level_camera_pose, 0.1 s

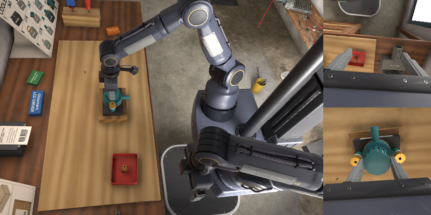R -97 872 608, -1 100 1, 10 1 -99, 56. L 171 713 216, 0 100 0, 12 0 -99, 110. Base. Camera 1013, 11 84 53, 99 -12 0
R476718402499600501510501401056 L543678304500600500512500401110 B500500500

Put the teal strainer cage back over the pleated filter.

R476721402500600501510501401047
